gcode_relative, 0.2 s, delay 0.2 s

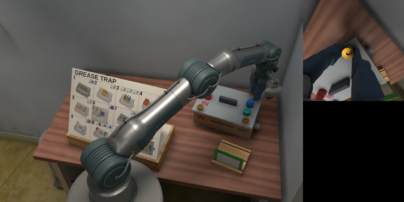R 347 -686 140, 1 1 -100, -100 -1 -1, 27. Base. Camera -573 -78 1197, 69 -10 -72, -20 -98 -6

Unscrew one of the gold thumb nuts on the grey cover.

G91 G1 X0.0 Y0.0 Z0.0 A0.0 B0.0 C0.0 S23.3
